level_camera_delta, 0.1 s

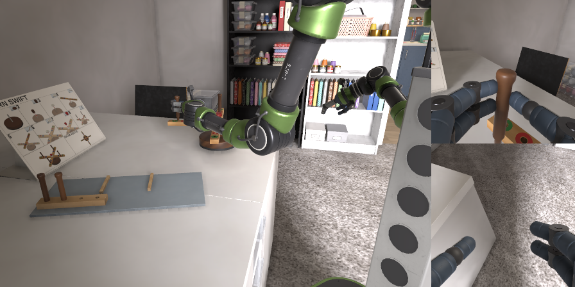R 499 365 1277, -17 71 69, 97 0 24, 59, tips 0 -39 145, 12 37 146, -12 37 146. L -159 316 1239, -62 8 78, 79 0 62, 11, tips 0 14 144, 12 -13 146, -12 -13 146. Base. Camera 511, 0 37 93, 100 1 0

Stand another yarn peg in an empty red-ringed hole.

R500500500500500500501t500500500i500500500m500500500 L519503537500506500489t500491497i500509497m500507498 B500500500
